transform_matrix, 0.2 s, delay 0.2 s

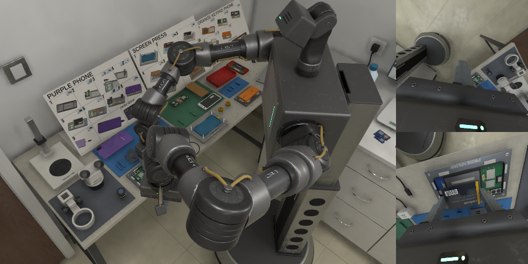R 558 -3 868, 0 0 -100, 64 77 0, 79. L 440 333 1106, 0 0 -100, 100 -9 0, 0. Base. Camera 312 795 1967, 5 -66 -75, -100 -7 0
right matrix: -0.769 0.639 -0.003 0.558 0.639 0.769 -0.003 -0.003 0.000 -0.005 -1.000 0.868; gripper: 0.079
left matrix: 0.094 0.996 -0.001 0.440 0.996 -0.094 -0.001 0.333 -0.001 -0.001 -1.000 1.106; gripper: 0.000
base: 0.000 0.000 0.000

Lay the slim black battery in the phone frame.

right matrix: -0.769 0.639 -0.003 0.553 0.639 0.769 -0.001 0.012 0.001 -0.003 -1.000 0.858; gripper: 0.070
left matrix: 0.094 0.996 -0.001 0.440 0.996 -0.094 -0.001 0.333 -0.002 -0.001 -1.000 1.106
